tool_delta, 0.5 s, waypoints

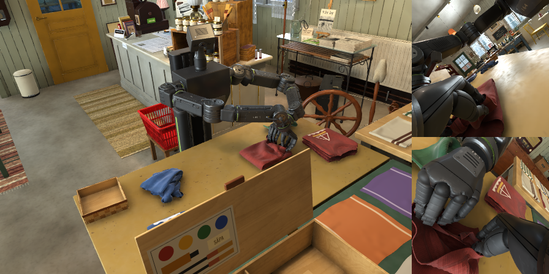R 320 847 1261, -24 96 -14, 90 27 34, 0, tips 14 31 105, 18 43 106, 5 42 105, -10 38 102, -23 40 92. L 266 846 1350, -42 87 -25, 68 49 55, 0, tips 13 -31 104, 18 -44 106, 3 -43 107, -11 -38 102, -23 -40 92. Base. Camera 888, -4 52 86, 100 8 0

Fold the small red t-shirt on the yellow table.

R500501503500500500500t504537478i498481490m499491495r499503500l499502501 L500502502500500500500t505465479i497522488m502512492r500497501l499498500
